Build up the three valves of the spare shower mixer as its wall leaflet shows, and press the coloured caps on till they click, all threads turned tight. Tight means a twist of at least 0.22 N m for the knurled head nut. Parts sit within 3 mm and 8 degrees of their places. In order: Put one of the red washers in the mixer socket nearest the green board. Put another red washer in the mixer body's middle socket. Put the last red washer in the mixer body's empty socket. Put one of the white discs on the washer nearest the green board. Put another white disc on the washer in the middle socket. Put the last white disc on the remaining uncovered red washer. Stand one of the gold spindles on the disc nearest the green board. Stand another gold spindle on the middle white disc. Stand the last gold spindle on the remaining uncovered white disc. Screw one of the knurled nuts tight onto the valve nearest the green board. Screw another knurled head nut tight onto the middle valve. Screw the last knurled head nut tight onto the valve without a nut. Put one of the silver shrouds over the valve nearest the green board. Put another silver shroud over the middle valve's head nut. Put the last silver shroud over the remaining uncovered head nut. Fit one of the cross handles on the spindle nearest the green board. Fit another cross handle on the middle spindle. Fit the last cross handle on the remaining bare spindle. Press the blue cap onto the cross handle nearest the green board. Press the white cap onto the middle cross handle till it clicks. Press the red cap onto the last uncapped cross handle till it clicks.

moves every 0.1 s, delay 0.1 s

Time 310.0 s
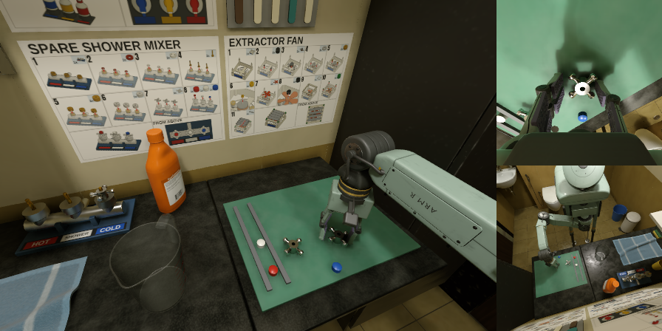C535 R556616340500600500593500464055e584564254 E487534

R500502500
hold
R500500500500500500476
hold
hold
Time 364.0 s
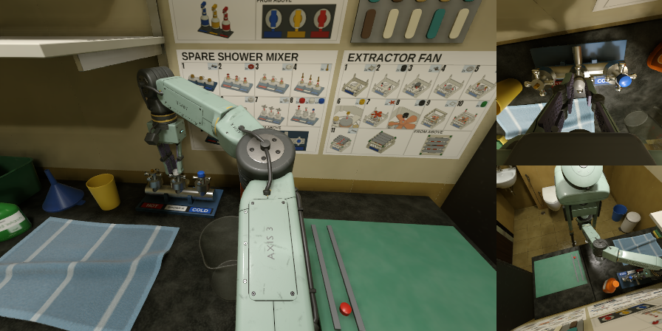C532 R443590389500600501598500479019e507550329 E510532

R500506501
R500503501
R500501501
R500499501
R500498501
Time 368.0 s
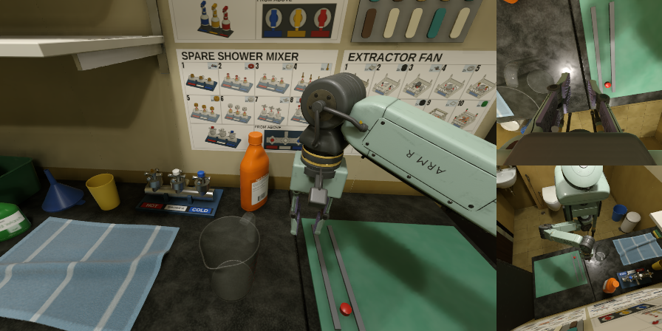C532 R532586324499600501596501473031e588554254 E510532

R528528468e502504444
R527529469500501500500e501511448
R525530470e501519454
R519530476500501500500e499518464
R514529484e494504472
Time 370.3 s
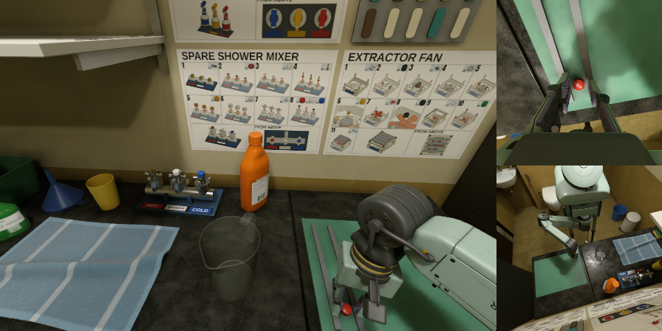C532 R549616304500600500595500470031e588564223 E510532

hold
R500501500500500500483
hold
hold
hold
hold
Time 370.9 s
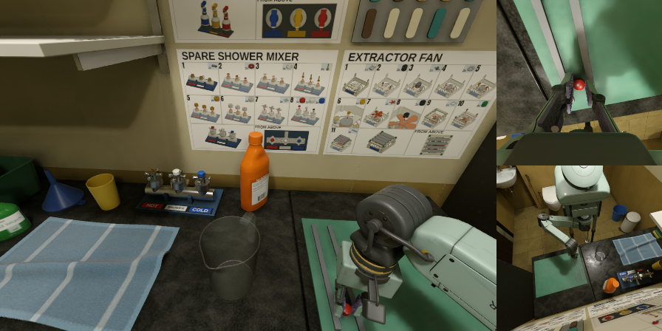C532 R549616304500600500595500469020e588564223 E510532

hold
R500501500500499500494
hold
hold
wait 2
R499496504
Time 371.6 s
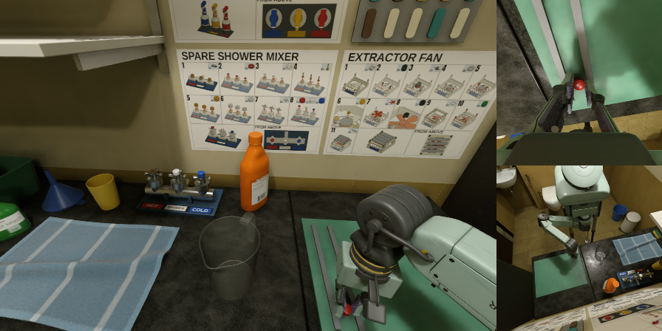C532 R549616304500600500595500470019e588564223 E510532

R496491510
R491486521
R486483531
R481480540e498477551
R480479545e495477553
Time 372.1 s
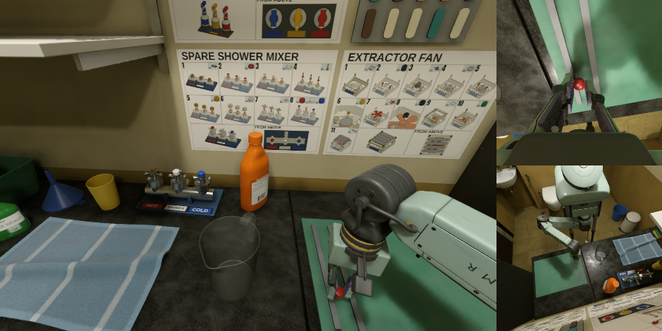C532 R545611312500600500596500470019e589559234 E510532

R479480546e492480553
R479481546
R476481546
R474482544e487500554
R469484540e485504554
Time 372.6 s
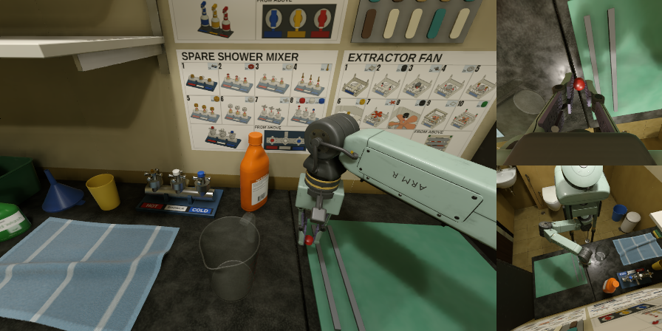C532 R533600337500600499595500470019e584549263 E510532

R464486536e479496549
R457487532e473489545
R453490527e471488541
R451493520e473498540
R448495516e473506541
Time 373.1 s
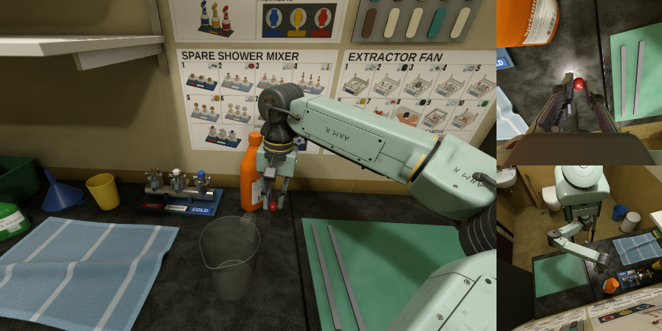C532 R510592356501600499595499470019e569546293 E510532

R448498511e472504536
R446499506e469497531
R445500502e467494527
R445501500e466497526
R446502499500499501500e466508529
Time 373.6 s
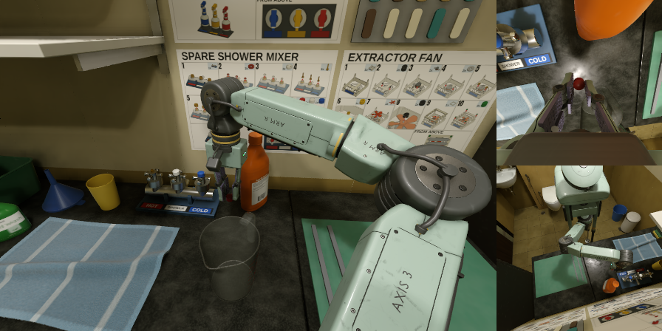C532 R481591360501600500595499470019e552545310 E510532

R446502499e464510529
R446502502
R446501505
R447499510
R448497516
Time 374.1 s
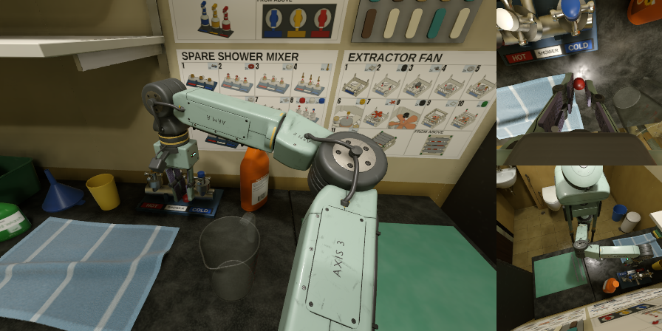C532 R452592361500600499596499471019e528548323 E510532

R452495524
R456493531
R464491538501499500500
R471489544
R480490544
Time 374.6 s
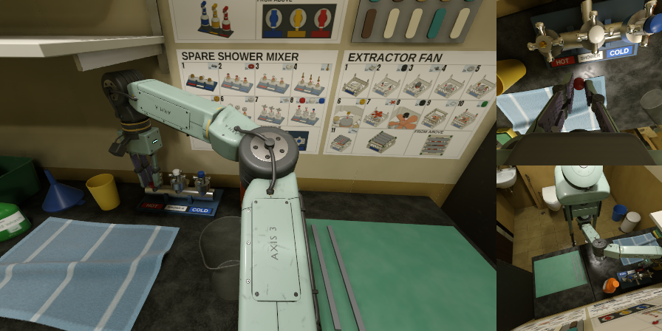C532 R430589374500600499596499472019e504549328 E510532

R488493539
R494499527
R498505515
R501506508
hold
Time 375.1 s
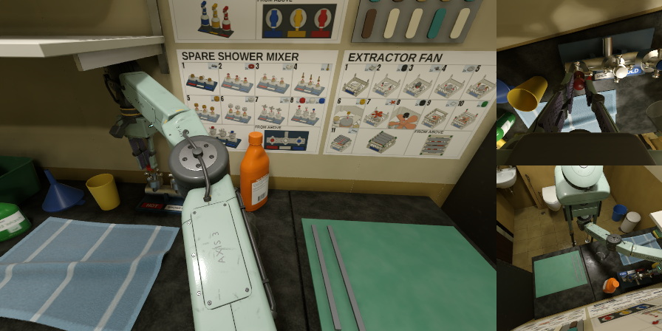C532 R423587391500600500596500472019e479553326 E510532

hold
hold
hold
R500501500
R500503501
R500504501
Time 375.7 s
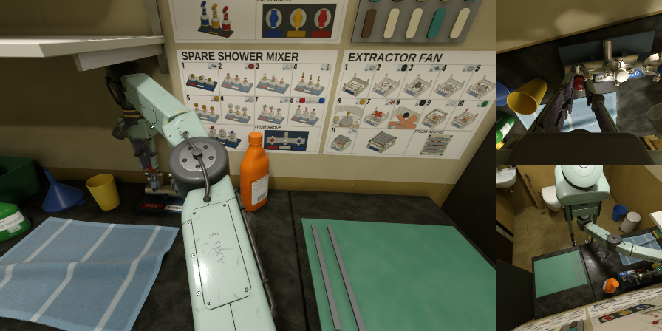C532 R423588391500600500596500472019e480553326 E510532

R500503500
R500503501
hold
hold
R500503500
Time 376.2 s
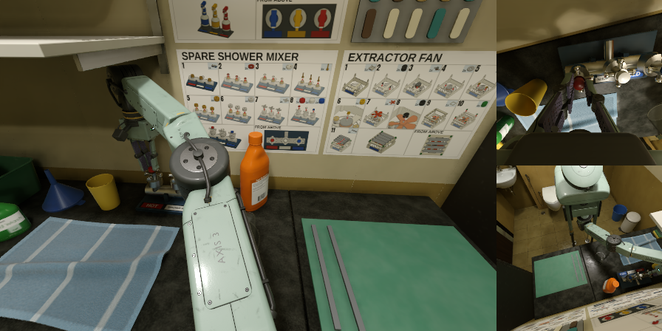C532 R423589391500600500596500472019e480553327 E510532

R500506501
R500507501
R500509501
R500509501
hold
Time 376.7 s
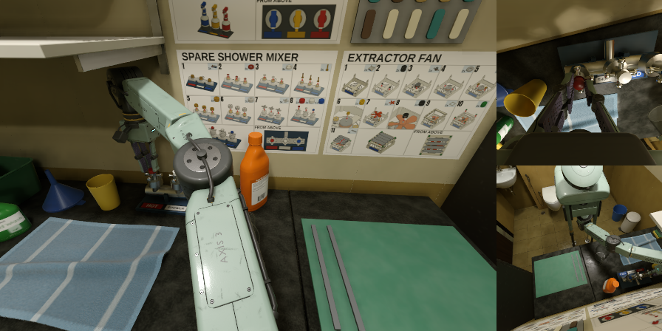C532 R423590391500600500596500472019e481554327 E510532

hold
R500506502
R500503502
R500501502
R500498501
hold
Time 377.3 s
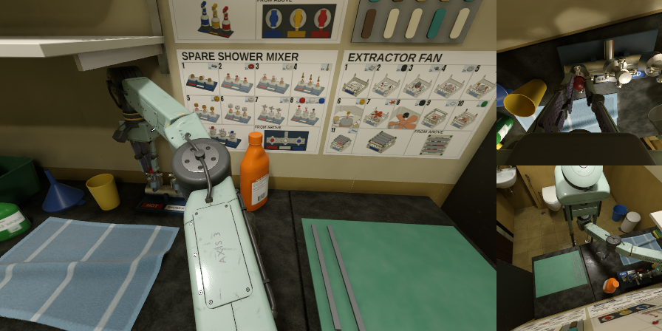C532 R423589391501600499596499472019e480554327 E510532

hold
R500498501500500501512
hold
R500498501
hold
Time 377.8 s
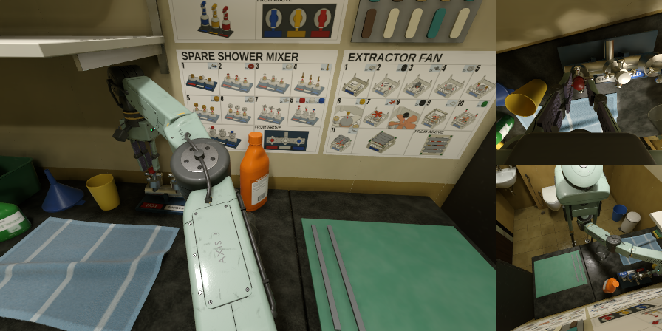C532 R423589391500600499596500472031e480554327 E510532

R500500500
hold
hold
hold
R500496496
R500493490
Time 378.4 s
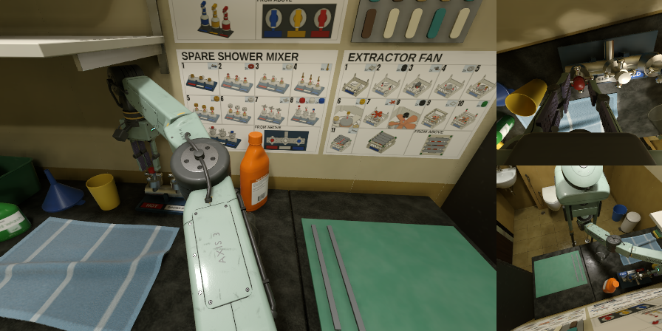C532 R423589391500600499596500472031e481553327 E510532

R499497477e528488501
R501504465500500500529e542488502
R511508457500500500500
R522508455
R535504463
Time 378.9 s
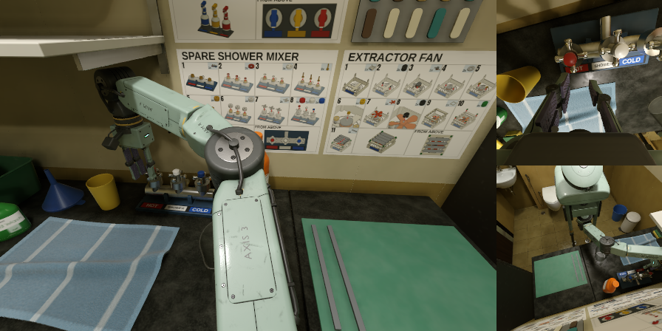C532 R426589375500600501596500472041e504547327 E510532

R545500472
R552496482
R553494488
R554493491
R554493492
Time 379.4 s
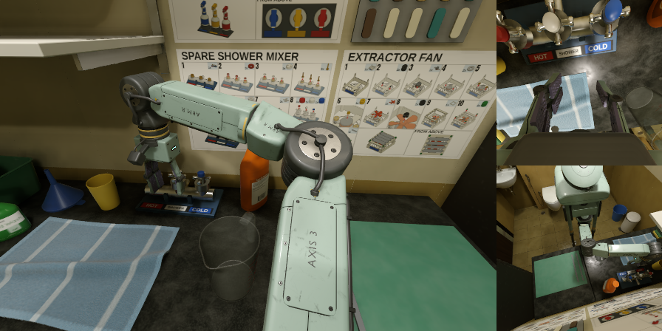C532 R448589364500600501596501472060e528545322 E510532

R554493493
R555494492
R551496492e537500476
R545497493
R531500496
